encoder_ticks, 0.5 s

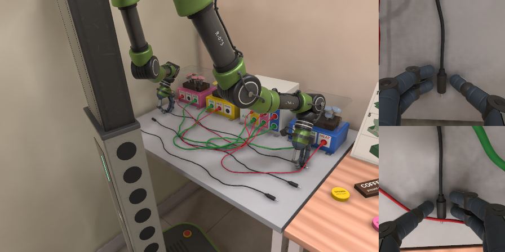R joints 5 17 55 -16 -107 -21, 484 -287 17, 4 -3 -100, 95 31 3, 21, tips 0 -19 145, 12 18 147, -12 19 147. L joints 45 5 71 -24 -107 -36, 295 495 17, 2 4 -100, -99 -16 -3, 21, tips 0 20 145, 12 -19 147, -12 -18 146. Torso joints 829. Base. Camera -267 -834 701, 41 77 -49, 85 -51 -10
2102,2244,2674,1865,833,1804,21,0,-19,145,12,18,147,-12,19,147,2558,2103,2861,1778,834,1643,21,0,20,145,12,-19,147,-12,-18,146,829,0,0,2048

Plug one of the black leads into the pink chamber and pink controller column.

2101,2249,2662,1865,839,1806,11,0,-14,145,12,13,147,-12,14,147,2558,2104,2856,1780,839,1645,12,0,15,145,12,-14,147,-12,-14,146,828,0,0,2048
